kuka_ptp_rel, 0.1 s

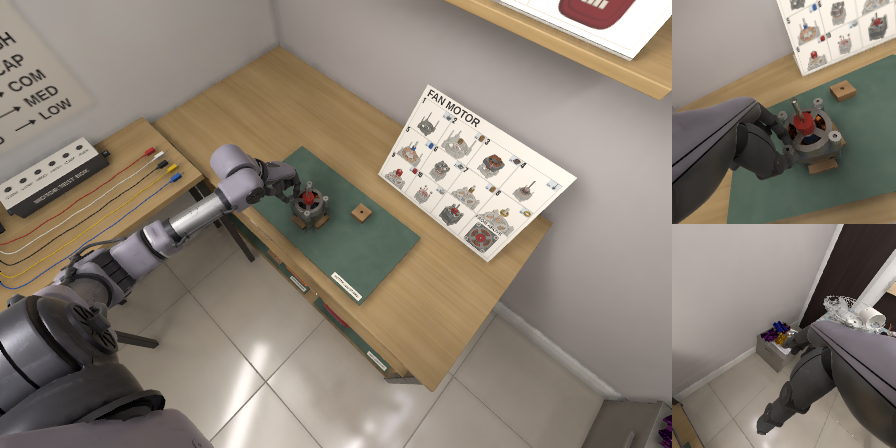R joints -3 7 135 -21 -100 67, 402 -362 246, 31 13 -94, 39 -92 0, 96, tips 15 -12 123, 26 105 124, 5 106 125, -16 106 122, -40 102 103. L joints -8 42 104 40 -58 22, 450 449 102, -5 -20 -98, -99 -14 8, 1, tips 13 -36 123, 22 -60 124, 5 -44 66, -12 -41 58, -27 -38 54. Torso joints 480. Base. Head 43 63. Camera 206 43 833, 33 31 -89, 68 -73 0

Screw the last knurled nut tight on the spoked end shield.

R: PTP_REL {A1 -0.01, A2 -0.06, A3 -0.01, A4 -0.04, A5 0.03, A6 -0.03}
L: PTP_REL {A1 0.30, A2 0.15, A3 -0.34, A4 1.09, A5 -0.20, A6 -1.75}
L: GRIP(0.0)
L: SET_middle({middle_x 0.0, middle_y 0.0, middle_z -0.9})
